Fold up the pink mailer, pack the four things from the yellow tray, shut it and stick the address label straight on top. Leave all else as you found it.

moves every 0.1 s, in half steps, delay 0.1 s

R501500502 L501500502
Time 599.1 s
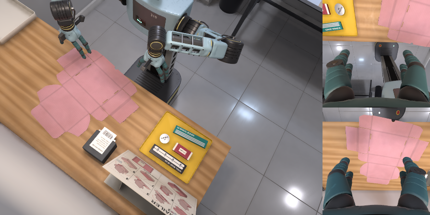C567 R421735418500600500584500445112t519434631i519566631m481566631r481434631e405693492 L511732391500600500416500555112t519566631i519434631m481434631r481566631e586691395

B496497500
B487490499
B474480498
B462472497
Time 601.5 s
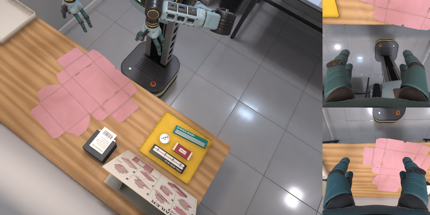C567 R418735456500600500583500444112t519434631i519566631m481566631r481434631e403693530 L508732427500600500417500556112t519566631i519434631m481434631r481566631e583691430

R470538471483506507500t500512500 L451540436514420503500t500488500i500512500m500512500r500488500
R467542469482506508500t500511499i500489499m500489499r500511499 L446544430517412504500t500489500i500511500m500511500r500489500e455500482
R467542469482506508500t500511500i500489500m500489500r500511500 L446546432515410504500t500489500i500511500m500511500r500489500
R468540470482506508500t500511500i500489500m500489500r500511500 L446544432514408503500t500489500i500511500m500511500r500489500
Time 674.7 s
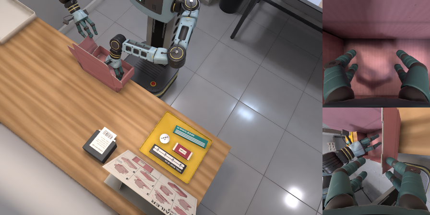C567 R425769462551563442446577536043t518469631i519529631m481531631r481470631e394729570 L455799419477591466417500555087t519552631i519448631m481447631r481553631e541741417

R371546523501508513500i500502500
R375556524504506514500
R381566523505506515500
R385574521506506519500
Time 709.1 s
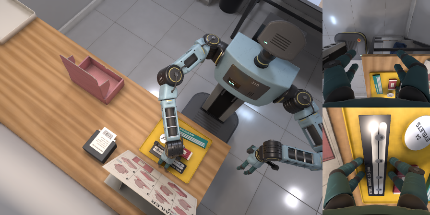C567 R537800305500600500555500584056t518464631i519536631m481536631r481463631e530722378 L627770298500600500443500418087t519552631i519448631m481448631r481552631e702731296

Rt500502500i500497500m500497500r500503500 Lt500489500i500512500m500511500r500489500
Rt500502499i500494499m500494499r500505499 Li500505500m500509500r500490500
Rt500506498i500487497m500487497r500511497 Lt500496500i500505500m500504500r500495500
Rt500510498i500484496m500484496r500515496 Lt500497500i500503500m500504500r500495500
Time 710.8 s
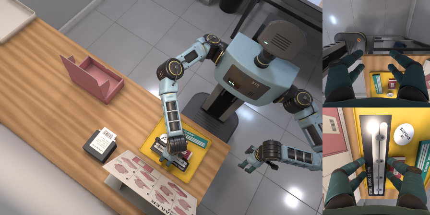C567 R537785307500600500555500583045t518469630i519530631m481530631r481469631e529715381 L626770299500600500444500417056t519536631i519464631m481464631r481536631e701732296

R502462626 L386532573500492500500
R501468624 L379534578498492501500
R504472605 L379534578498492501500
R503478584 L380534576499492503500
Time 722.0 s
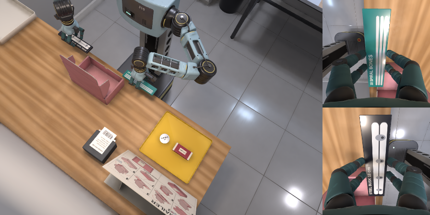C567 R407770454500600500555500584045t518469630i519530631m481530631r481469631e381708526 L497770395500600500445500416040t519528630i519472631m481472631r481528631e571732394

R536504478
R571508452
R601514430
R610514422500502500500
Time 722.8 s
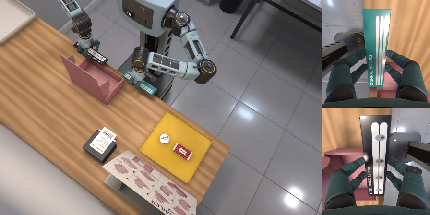C567 R431773437499600501556500583045t518469630i519530631m481530631r481469631e388701501 L497770395500600500445500416040t519528630i519472631m481472631r481528631e571732393

R578522399
R557530390
R524552398
R491578414
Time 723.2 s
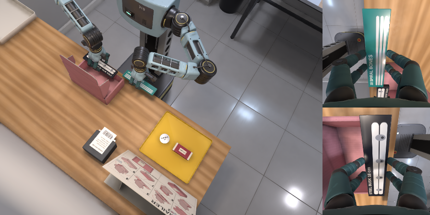C567 R443778421500600501556499583045t518469630i519530631m481530631r481469631e398702482 L497770395500600500445500416040t519528630i519472631m481472631r481528631e571732394

R475602441
R473610462
R483588481
R492558492
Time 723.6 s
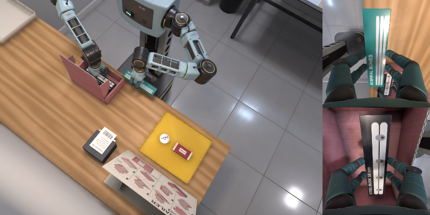C567 R441793410500600501556499583045t518469630i519530631m481530631r481469631e403712472 L497770395500600500445500416040t519528630i519472631m481472631r481528631e571732394

R497534499
R498522501
hold
R499506503
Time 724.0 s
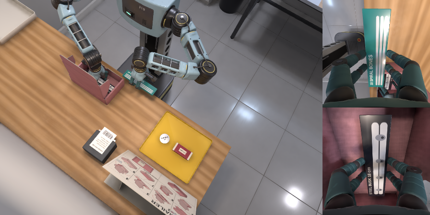C567 R440800409500600500556500583045t518469630i519530631m481530631r481469631e404716471 L497770395500600500445500416040t519528630i519472631m481472631r481528631e571732394

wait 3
Rt500506499i500489498m500489498r500510499
Rt500502500i500496500m500496500r500503500
Rt500499500i500501500m500501500r500499500
Rt500497500i500503500m500503500r500497500
Rt500495500i500505500m500505500r500495500
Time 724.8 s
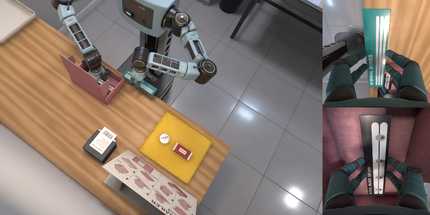C567 R440801409500600500556500583048t518468631i519532631m481532631r481468631e404717471 L497770395500600500445500416040t519528630i519472631m481472631r481528631e571732394

Rt500493500i500507500m500507500r500493500
Rt500495500r500495500
Ri500504500m500504500
hold
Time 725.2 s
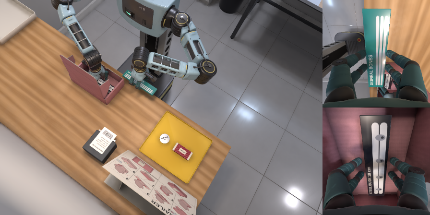C567 R440800409500600500556500583061t518461631i519538631m481538631r481462631e404717471 L497770395500600500445500416040t519528630i519472631m481472631r481528631e571732394

hold
R499494503
R499464503
R502430504
R507406512
R515400524
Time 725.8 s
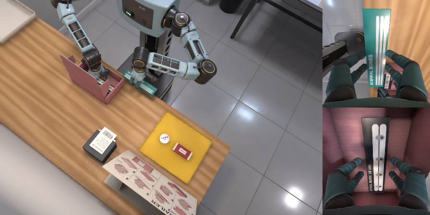C567 R440796409500600500556500583061t518461631i519539631m481539631r481462631e403714472 L497770395500600500445500416040t519528630i519472631m481472631r481528631e571732394

R522400536e495444528
R523406549e493444534 L494498507
R506422574 L462504527
R482444599 L424508550
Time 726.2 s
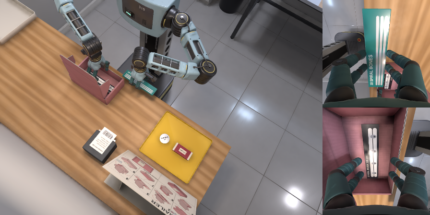C567 R443780414500600499556501583061t518461631i519539631m481539631r481462631e402705476 L497770395500600500445500416040t519528630i519472631m481472631r481528631e571733394

R453464614 L390512569
R433474616 L378514577e370496476
R415484606 L377514579498502501500e367488485
R402488595 L379514578e368488496
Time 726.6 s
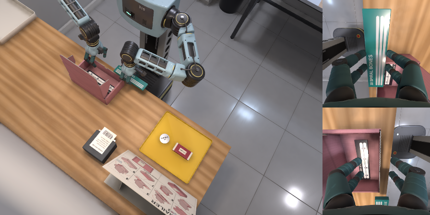C567 R437772430500600499556501583061t518461631i519539631m481539631r481462631e393700491 L483772404501600500445501416040t519528630i519472631m481472631r481528631e555734389

R392492588 L379516572t500492499i500516495e366498508
R386494584 L376518560e369502520
R386494584 L369522539e376504530
R391496580 L370528517e387506536
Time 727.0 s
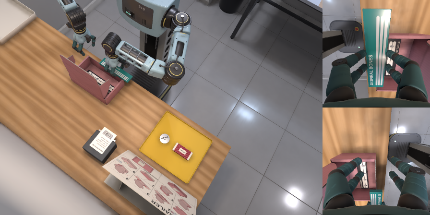C567 R420770445500600499556501583061t518461631i519539631m481539631r481462631e384703512 L462774415501600500444500417040t519528631i519472631m481472630r481528631e532733389

R423496559 L398538492e419510530
L431546471
L458550457
L471556454
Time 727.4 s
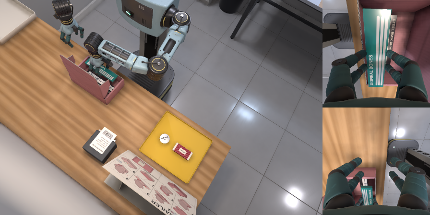C567 R406770455501600499556500583061t518461631i519539631m481539631r481462631e381708528 L444780416502600500444501417040t519528631i519472630m481472630r481528631e516734395

R503500501 L481564467
L490570482
L499560494
L504544498
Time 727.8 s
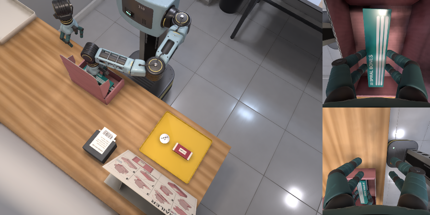C567 R406770455500600500556500583061t518461631i519539631m481539631r481462631e381708528 L440790410501600500444501417040t519528631i519472630m481472630r481528631e514738396

L504528498
L504520498
hold
L502506499
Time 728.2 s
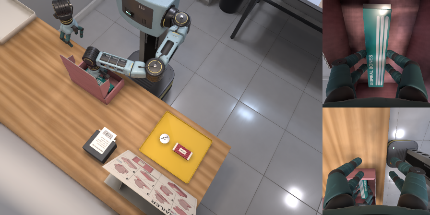C567 R406770455500600500556500583061t518461631i519539631m481539631r481462631e381708528 L440797410500600500444500417040t519528631i519472630m481472630r481528631e515741396

hold
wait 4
R504498498
hold
hold
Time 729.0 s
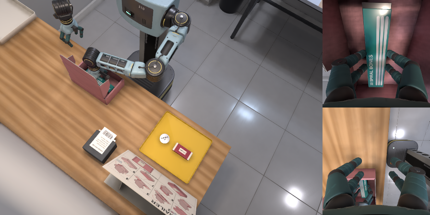C567 R406770455500600500556500583061t518461631i519539631m481539631r481462631e381708528 L440798410500600500444500417040t519528631i519472630m481472630r481528631e515741396

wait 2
Lt500496499i500507498m500507498r500493498
Lt500501500i500501500m500501500r500501500
Lt500502500i500498500m500498500r500502500
Lt500504500i500496500m500496500r500504500
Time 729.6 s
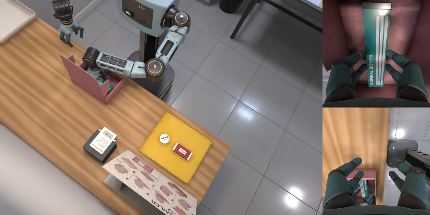C567 R406770455500600500556500583061t518461631i519539631m481539631r481462631e381708527 L440798410500600500444500417041t519529631i519472630m481472630r481529631e515741396

Lt500506500i500493500m500493500r500506500
Lt500506500i500493500m500493500r500506500
Lt500504500i500495500m500495500r500504500
hold
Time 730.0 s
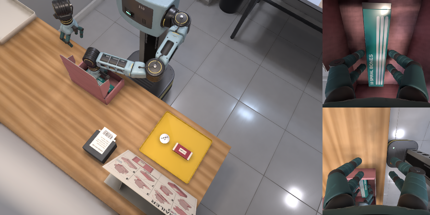C567 R406770455500600500556500583061t518461631i519539631m481539631r481462631e381708527 L440798410500600500444500417052t519535631i519466631m481466630r481534631e515741396

hold
hold
L503482501
L503452501
L507424506
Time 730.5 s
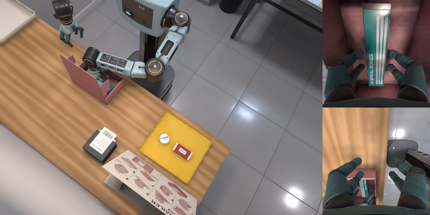C567 R406770455500600500556500583061t518461631i519539631m481539631r481462631e381708527 L440796410500600499444500417056t519536631i519464631m481464630r481536631e515741396

L513410516
L521410528
L527414538
L552424539
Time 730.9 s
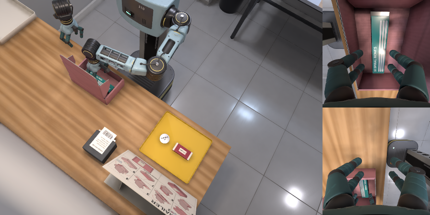C567 R406770455500600500556500583061t518461631i519539631m481539631r481462631e381708527 L441783412500600499445499417056t519536631i519464631m481464630r481536631e515735395

L584440529
L615458509
L630470489
L630480468
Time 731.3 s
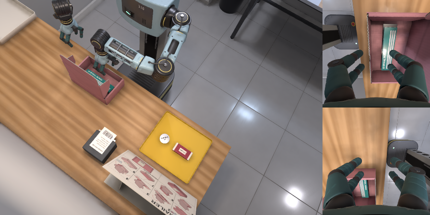C567 R406770455500600500556500583061t518461631i519539631m481539631r481462631e381708527 L454773416499600499444499417056t519536631i519464631m481464630r481536631e523732392

L626486450
L622492434
L621494426
L621494422
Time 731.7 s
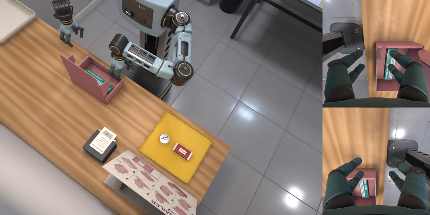C567 R406770455500600500556500583061t518461631i519539631m481539631r481462631e381708527 L475771408499600499444499417056t519536631i519464631m481464630r481536631e544732388

R503498501 L621494422
L601494437
L564498461
L530498483
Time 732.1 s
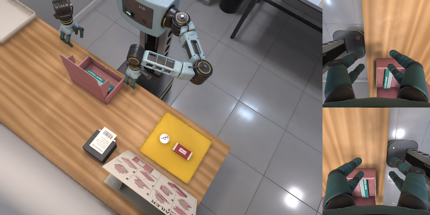C567 R406770455500600500556500583061t518461631i519539631m481539631r481462631e381708527 L493770396499600500444499417056t519536631i519464631m481464630r481536631e566731392

hold
hold
hold
hold
B500504500
